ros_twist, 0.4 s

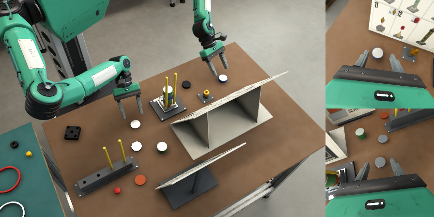R 534 -130 59, 61 -35 -71, -49 -87 0, 64. L 674 317 58, 69 -13 -71, -17 -99 1, 64. Camera 1061 -548 1080, -36 42 -83, 76 65 0

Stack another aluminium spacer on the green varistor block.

right_twist: {linear: {x: 0.014, y: -0.005, z: -0.031}, angular: {x: 0.00, y: 0.01, z: 0.00}}
right_gripper: {position: 0.064}
left_twist: {linear: {x: 0.000, y: 0.000, z: 0.000}, angular: {x: 0.00, y: 0.00, z: 0.00}}
left_gripper: {position: 0.064}
